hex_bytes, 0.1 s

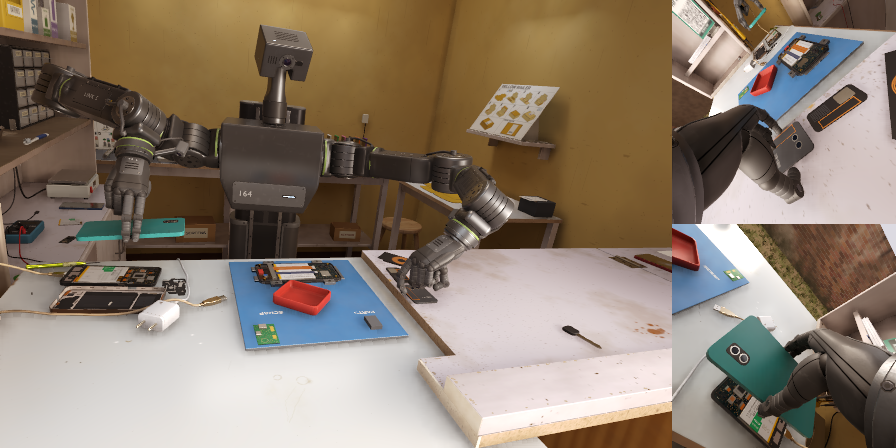R -318 272 700, -7 100 -3, 30 -1 -95, 72, tips 13 -3 105, 19 82 105, 5 82 106, -9 36 47, -19 35 43. L 203 351 729, 1 100 0, 95 -1 31, 36, tips 13 -7 93, 12 -75 98, 5 -36 60, -8 -35 52, -18 -33 48. Base. Camera 375, 4 31 95, 99 -12 0

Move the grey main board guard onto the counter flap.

7FF8048008008008004B18008008008008008008008008008008008008008008008027FF7D88008008008C5800800800800800800800800800800800800800800800800800800
